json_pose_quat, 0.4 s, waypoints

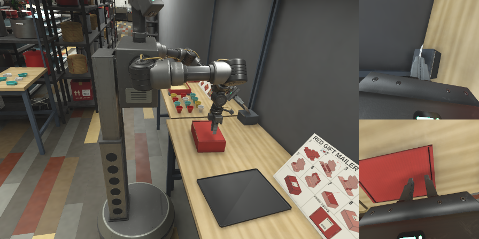R 474 -54 127, 1 0 -100, 0 -100 0, 28. L 775 265 165, 71 -43 -56, -64 -7 -77, 0. Base. Camera 77 -1100 787, 15 86 -48, 99 -14 6
{"right": {"position": [0.474, -0.054, 0.127], "rotation": [0.000, 1.000, 0.001, 0.003], "gripper": 0.028}, "left": {"position": [0.775, 0.265, 0.165], "rotation": [0.146, -0.579, 0.665, -0.448], "gripper": 0.000}, "base": [0.000, 0.000, 0.000]}

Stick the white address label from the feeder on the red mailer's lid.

{"right": {"position": [0.473, -0.054, 0.127], "rotation": [0.001, 1.000, 0.001, 0.004]}, "left": {"position": [0.714, 0.218, 0.193], "rotation": [0.144, -0.576, 0.668, -0.448]}}
